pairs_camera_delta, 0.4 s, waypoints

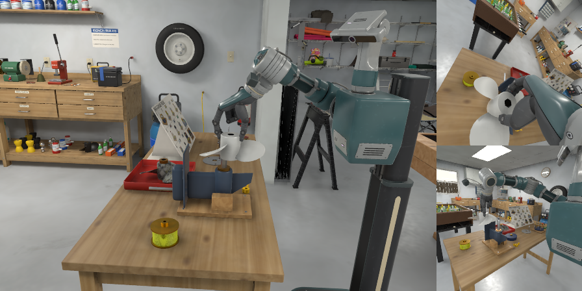R 35 -30 907, -2 95 31, -91 -15 40, 46, tips 15 15 124, 24 77 125, 6 76 125, -10 42 56, -22 41 51. Camera 557, 3 -95 -31

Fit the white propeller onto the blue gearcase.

position x=-6 y=-62 z=+72 rotation rx=+0.0 ry=+5.3 rz=+1.6 grip=-15 thumb thumb_x=+2 thumb_y=+31 thumb_z=-8 index index_x=-1 index_y=-16 index_z=-3 middle middle_x=-1 middle_y=-16 middle_z=-5 ring ring_x=+0 ring_y=+0 ring_z=+0 little little_x=+1 little_y=-1 little_z=+1
